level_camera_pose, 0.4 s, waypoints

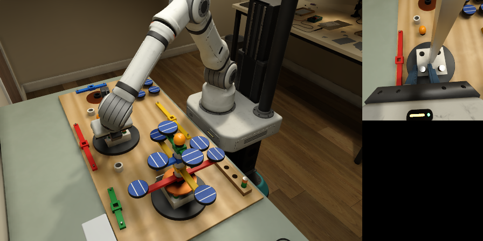R -232 593 670, -30 81 51, 87 1 50, 26. Camera 1508, 0 63 78, 100 0 0
R442648418470581551587501550026

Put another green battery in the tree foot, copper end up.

R463623413476581553592500540026
